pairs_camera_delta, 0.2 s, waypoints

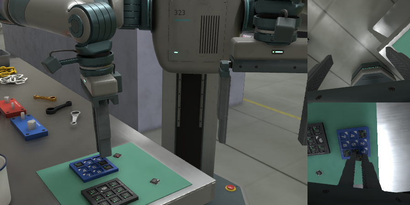R -104 95 731, 3 93 36, -36 -33 87, 15. L 189 57 605, 0 94 35, -100 -2 5, 128. Camera 377, 0 -94 -34

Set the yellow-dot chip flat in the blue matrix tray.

R: position x=-15 y=+7 z=-16 rotation rx=-0.4 ry=-9.1 rz=-2.8 grip=-1 | L: position x=+0 y=+0 z=+0 rotation rx=+0.0 ry=+0.0 rz=+0.1
